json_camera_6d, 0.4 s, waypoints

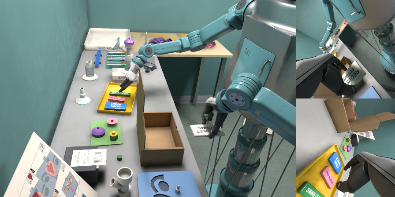R -133 -55 1232, -62 63 48, -15 50 -85, 26, tips 15 19 125, 16 75 126, 6 43 75. L 191 93 779, -23 84 49, 12 52 -85, 34, tips 15 -12 125, 16 -79 126, 6 -44 66. Base. Camera 684, 6 -85 -52
{"right": {"position": [-0.133, -0.055, 1.232], "rotation": [0.773, 0.597, 0.213, -0.151, 0.501, -0.852], "gripper": 0.026, "thumb": [0.015, 0.019, 0.125], "index": [0.016, 0.075, 0.126], "middle": [0.006, 0.043, 0.075]}, "left": {"position": [0.191, 0.093, 0.779], "rotation": [0.966, 0.133, 0.219, 0.120, 0.520, -0.846], "gripper": 0.034, "thumb": [0.015, -0.012, 0.125], "index": [0.016, -0.079, 0.126], "middle": [0.006, -0.044, 0.066]}, "base": [0.000, 0.000, 0.000]}

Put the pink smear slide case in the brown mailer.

{"right": {"position": [-0.158, -0.007, 1.267], "rotation": [0.774, 0.599, 0.206, -0.160, 0.500, -0.851], "gripper": 0.026, "thumb": [0.015, 0.019, 0.125], "index": [0.016, 0.075, 0.126], "middle": [0.006, 0.044, 0.074]}, "left": {"position": [0.191, 0.093, 0.779], "rotation": [0.967, 0.133, 0.219, 0.120, 0.520, -0.846], "gripper": 0.019, "thumb": [0.016, -0.019, 0.124], "index": [0.016, -0.073, 0.125], "middle": [0.006, -0.044, 0.066]}, "base": [0.000, 0.000, 0.000]}
